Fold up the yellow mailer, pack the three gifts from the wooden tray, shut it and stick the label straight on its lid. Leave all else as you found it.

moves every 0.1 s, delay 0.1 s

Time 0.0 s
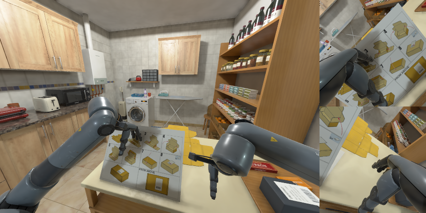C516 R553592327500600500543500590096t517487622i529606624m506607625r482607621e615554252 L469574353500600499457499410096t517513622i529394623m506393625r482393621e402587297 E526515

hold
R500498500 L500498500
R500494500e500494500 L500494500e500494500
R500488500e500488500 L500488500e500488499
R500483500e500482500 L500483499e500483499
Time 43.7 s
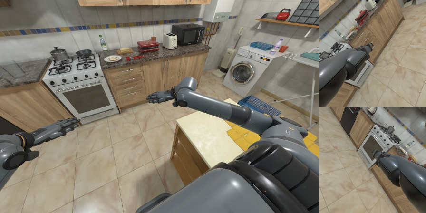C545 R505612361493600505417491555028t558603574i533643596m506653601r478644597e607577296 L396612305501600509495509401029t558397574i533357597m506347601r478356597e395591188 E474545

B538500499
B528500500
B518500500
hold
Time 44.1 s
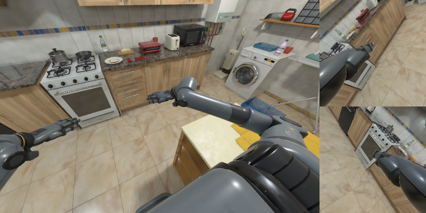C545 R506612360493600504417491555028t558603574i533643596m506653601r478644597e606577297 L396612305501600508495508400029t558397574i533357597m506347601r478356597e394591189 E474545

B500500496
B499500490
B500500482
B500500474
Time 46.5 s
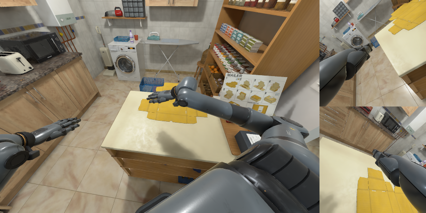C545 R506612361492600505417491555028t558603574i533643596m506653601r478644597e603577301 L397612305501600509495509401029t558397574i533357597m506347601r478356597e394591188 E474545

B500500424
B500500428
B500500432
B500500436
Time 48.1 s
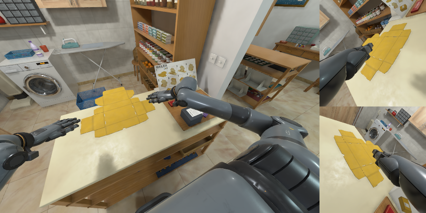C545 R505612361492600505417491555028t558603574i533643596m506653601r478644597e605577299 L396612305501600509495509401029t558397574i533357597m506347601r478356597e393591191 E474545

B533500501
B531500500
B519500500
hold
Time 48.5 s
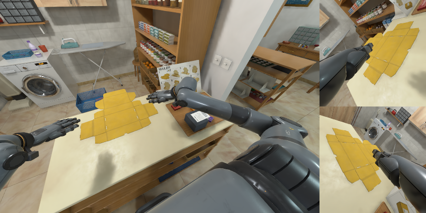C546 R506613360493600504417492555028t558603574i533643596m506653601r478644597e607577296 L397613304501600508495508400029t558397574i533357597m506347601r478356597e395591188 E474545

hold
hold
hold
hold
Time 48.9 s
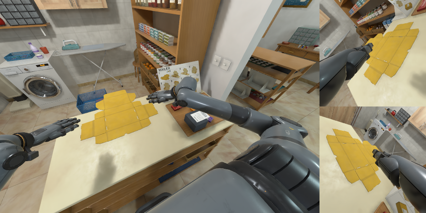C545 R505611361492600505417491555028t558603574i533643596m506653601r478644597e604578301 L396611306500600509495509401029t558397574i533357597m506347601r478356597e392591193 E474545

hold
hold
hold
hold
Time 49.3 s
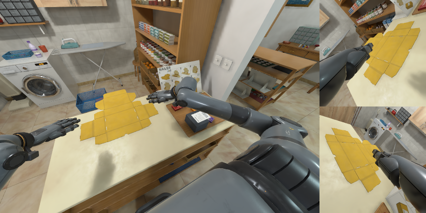C545 R505612361493600504417491555028t558603574i533643596m506653601r478644597e606577298 L396612305501600509495509401029t558397574i533357597m506347601r478356597e393591190 E474545

hold
E510506
E531521
E551536
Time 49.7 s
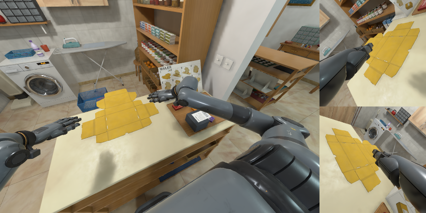C546 R508612361493600505418491557028t558603574i533643596m506653601r478644597e607577296 L398612307501600509493509401029t558397574i533357597m506347601r478356597e393591193 E475546

E556540
E541529
hold
hold
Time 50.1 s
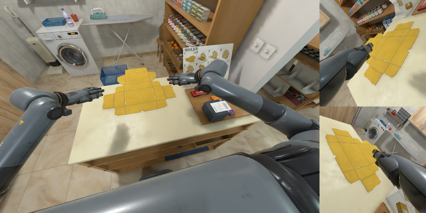C554 R535609360494600506431491572028t558603574i533643596m506653601r478644597e619574277 L416609330503600508472509404029t558397574i533357597m506347601r478356597e387588220 E487554

hold
hold
hold
hold
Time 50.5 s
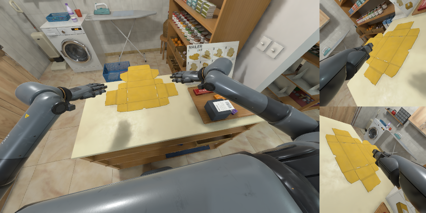C555 R537609359494600506433491573028t558603574i533643596m506653601r478644597e619574275 L418608331503600508471509405029t558397574i533357597m506347601r478356597e387588222 E488555

R498511519498499498500 L496512518498499501500
R496523538496498496500 L491524537496498501500
R494528547495498496500 L489529547495498501500
R494528547496498496500 L489529547495498501500
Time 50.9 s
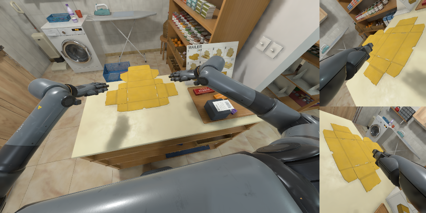C555 R536615370498600502431497572028t558603574i533643596m506653601r478644597e615576283 L415615342502600504472504404029t558397574i533357597m506347601r478356597e388588230 E488555

R495526544497498496500 L490527543496498502500
R495525541497498496500 L490525541496498502500
R495525542497498496500 L490526541496498502500
R495527544496498496500 L490528543496498502500
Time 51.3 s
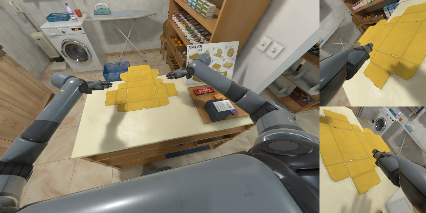C555 R534627388504600496429506570028t558603574i533643596m506653601r478644597e601580298 L410627360500600496475496403029t558397574i533357597m506347601r478356597e393589249 E488555

R495531542497498496500 L491531542497498501500
R495533538498498497500 L492533538498498501500
R496536530 L494537530499499501500
R496537522500500499500 L495538523500499501500
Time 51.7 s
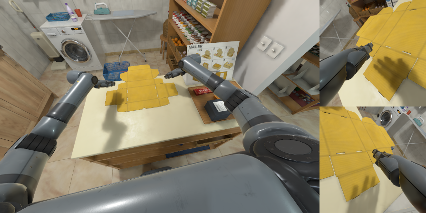C555 R532641405509599490427514567028t558603574i533643596m506653601r478644597e581579311 L407641376499599489478489403029t558397574i533357597m506347601r478356597e403587267 E488555

R498526512 L497526513
hold
R500501500
hold
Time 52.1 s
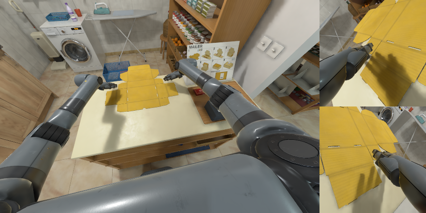C555 R531649409510599490427515567028t558603574i533643596m506653601r478644597e567578316 L405650381498599489478489403029t558397574i533357597m506347601r478356597e411585276 E488555

R500500499501500500500
hold
R500501501
hold
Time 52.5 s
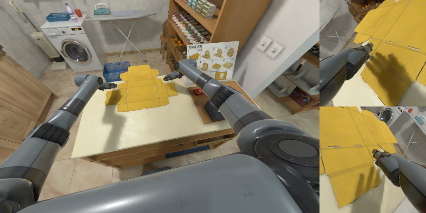C555 R531649410510599491427514567028t558603574i533643596m506653601r478644597e567579316 L405650381498599490479489403029t558397574i533357597m506347601r478356597e411585276 E488555

hold
hold
hold
hold
R500500499
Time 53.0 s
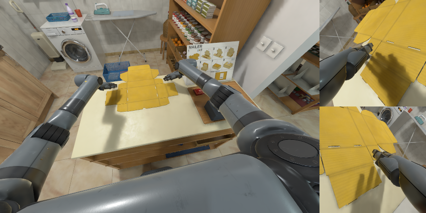C555 R531649410510599491427514567028t558603574i533643596m506653601r478644597e567578316 L405650381498599490479490403029t558397574i533357597m506347601r478356597e411585276 E488555

hold
hold
hold
R500510499 L501511500
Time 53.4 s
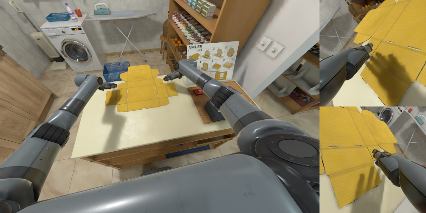C555 R531649410510599491427514567028t558603574i533643596m506653601r478644597e567579316 L405650381498599490479490403029t558397574i533357597m506347601r478356597e411585276 E488555

R501520499 L501521500
R500521500 L500520500
R500515500 L499514501i500500499
R499510499 L500511500
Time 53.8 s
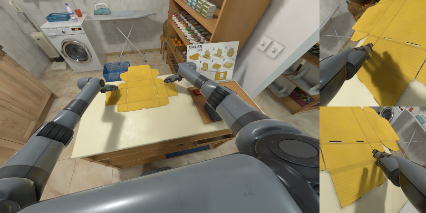C555 R531656409510599490427514567028t558603574i533643596m506653601r478644597e563579316 L405657381498599490479489403029t558397574i533357597m506347601r478356597e414586278 E488555

R500508499 L501509499
hold
hold
L499501500
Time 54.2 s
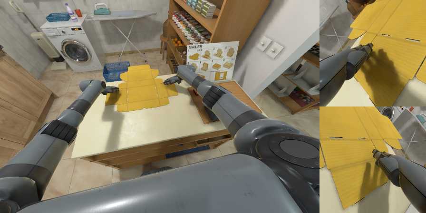C555 R531659409510599491427514567029t558603574i533643596m506653601r478644597e559579317 L406660381498599490478490403029t558397574i533357596m506347601r478356597e416586279 E488555

R500501500
hold
hold
R500502500
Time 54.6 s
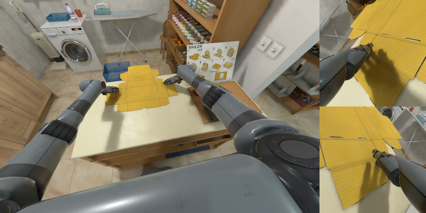C555 R531659409510599491427514567029t558603574i533643596m506653601r478644597e559579317 L405660381498599490478490403029t558397574i533357596m506346601r478356597e416586279 E488555

R500503500
Rm500499501
Lm500501500
Rm500498502
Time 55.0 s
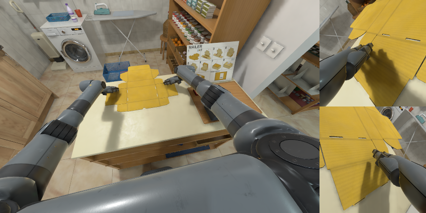C555 R531660409510599491427513567029t558603574i533643596m506654600r478644597e558579317 L405660381498599490478490403029t558397574i533357596m506346601r478356597e416586280 E488555

Lm500501501
R500501499 L501500500m500502502
R498502496m500498502 L504501498
R496502493m500498503 L506502495m500502502
R495502491 L508503494m500500501
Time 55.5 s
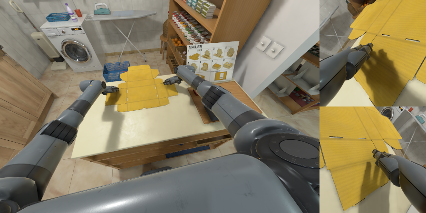C555 R531660409510599491427513567029t558603574i533643596m506653600r478644597e560580316 L406661381498599490479490403028t558397574i533357596m506347601r478356597e416586279 E488555

R495502491 L508503494
R497502494 Lm500502503
hold
hold
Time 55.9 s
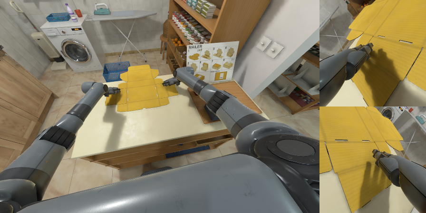C555 R529660406509599492427513567029t558603574i533643596m506654600r478644597e565583314 L409661379498600491479490403029t558397574i533357596m506345599r478356597e414589276 E488555

hold
hold
Lm500504504
B498500500
Lm500504505 B496500500
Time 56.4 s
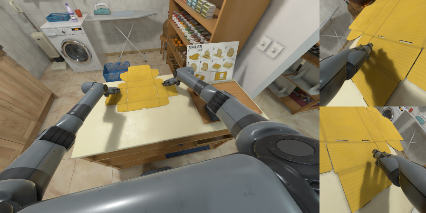C555 R529660406509599492427513567029t558603574i533643596m506654600r478644597e565583314 L409661379498600491479491403029t558397574i533357596m506346600r478356597e414589275 E488555

B495500500
L501501498m500505506 B494500500
Rm500496504 B493500500
L500502499m500505505 B492500500
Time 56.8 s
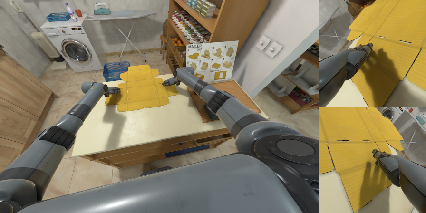C555 R529660406509599492427513567029t558603574i533643596m506655600r478644597e565583314 L409661379498600491479491403029t558397574i533357596m506346601r478356597e414589276 E488555

Rm500495505 Lm500504504 B491500500
Lm500505505 B490500500
Rm500495506 B490500500
Rm500495506 B490500500
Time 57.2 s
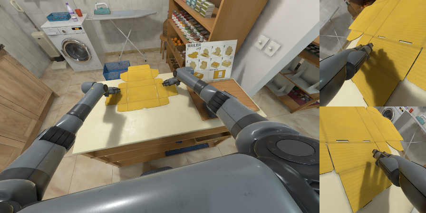C555 R529660406509599492427512567029t558603574i533643596m506653600r478644597e565583314 L409661379498600491479491403029t558397574i533357596m506347601r478356597e414589276 E488555

B490500500
B490500500
B490500500
B491500500
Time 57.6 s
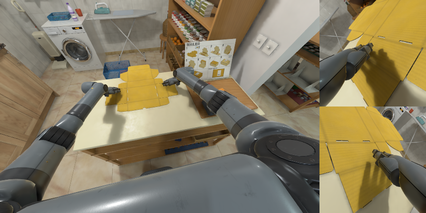C555 R529660406509599492427512567029t558603574i533643596m506653601r478644597e565583314 L409661379498600491479491403028t558397574i533357596m506347601r478356597e414589276 E488555

R501503498m500495505 B492500500
Rm500495505 B493500500
Lm500504505 B494500500
B496500500
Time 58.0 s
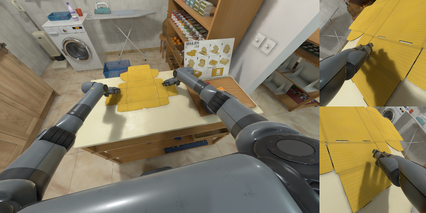C555 R528660406509599492427512567028t558603574i533643596m506653601r478644597e565583314 L409661379498600491479491403028t558397574i533357596m506347601r478356597e414589276 E488555

B497500500
hold
B496500500
Rm500495506 Lm500504505 B488500500
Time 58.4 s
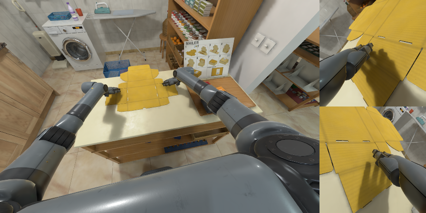C555 R528660406509599492427512567028t558603574i533643596m506653601r478644597e565583314 L409661379498600491479491403029t558397574i533357596m506347601r478356597e414589275 E488555

B481500500
Lm500504505 B483500500
Li500500501m500505506
Rm500495505 Lm500504504
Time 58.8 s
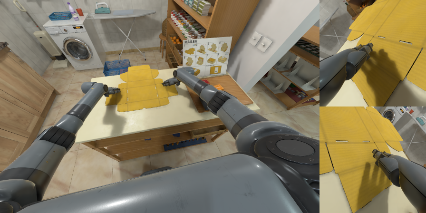C555 R528660407509599492427512567028t558603574i533643596m506652603r478644597e565584316 L409661380498600491479491403028t558397574i533357596m506347602r478356597e413589277 E488555

R499506505498500499500m500496504
Rm500497503 Lm500502501
Rm500497503 Lm500503503
hold
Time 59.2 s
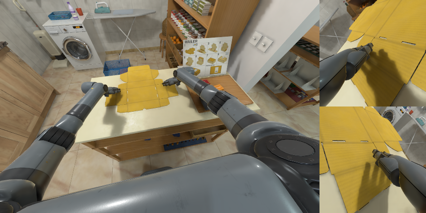C555 R529660406509599492427511567028t558603574i533643596m506651603r478644597e566584314 L409661379498600491478491403028t558397574i533357597m506348602r478356597e413589275 E488555

Rm500497503 Lm500504503
hold
R501503499 Lm500504503
Rm500497503 Lm500504504
R501501494500499500500 L500501494500501500500m500503504
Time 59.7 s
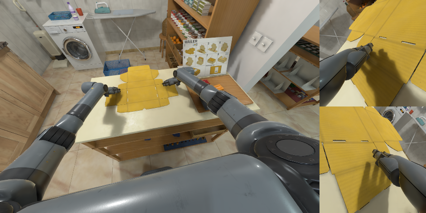C555 R529660406509599492427512567028t558603574i533643596m506652602r478644597e565584314 L409661379498600491479491403028t558397574i533357597m506348601r478356597e414589275 E488555

R506501478500498500500m500497503e529520481 L502501476499503500500m500504505
R511501462499496499500m500497503 L503500459498505501500
R514500452498495498500m500497504 L503500450498507501500
R514500449498495498500 L503500448497507500500m500505506
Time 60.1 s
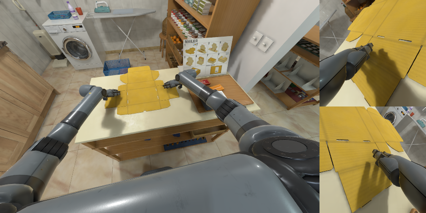C555 R531660397509599493425511565028t558603574i533643596m506652601r478644597e577590305 L410661370497600491475491404028t558397574i533357597m506348601r478356597e407594263 E488555

R512502452498495498500 L503501450497507500500
R512502456498495499500m500498503 L502502452497508501500m500503504
R511502458498495499500 L502502455496508501500m500502502
R511502459497494498500 L501501457496508501500
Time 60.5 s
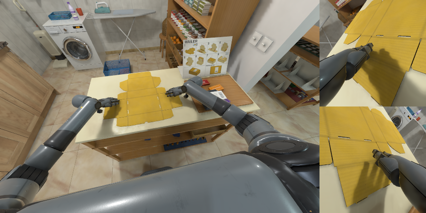C555 R537660377511599494421512559029t558603574i533643596m506653602r478644597e594594291 L412660349495599491464490407028t558397574i533357597m506348602r478356597e398597244 E488555

R510502462497494498500m500494506 L500501459496508501500
R509502465498494498500 L500502463496508501500m500503504
R508503467498494498500 L499502467497508501500
R508503470497494498500m500498502 L499502469497509501500
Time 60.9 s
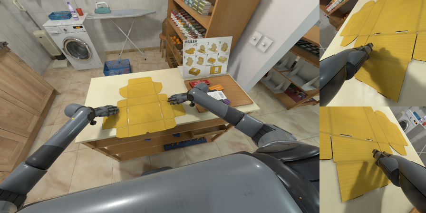C555 R541660361512599494416514553028t558603574i533643596m506653602r478644597e605592281 L412660332493599489454487412029t558397574i533357597m506346600r478356597e393595230 E488555

R507503473497495498500m500497502 L499501472496509501500i500499499m500504504
R506503476498494497500m500497503 L498501476496509501500i500500499
R505502479498494497500 L497502479496509502500i500500499m500504505
R504502482497494497500m500496505 L497502481496508502500i500501500m500505505
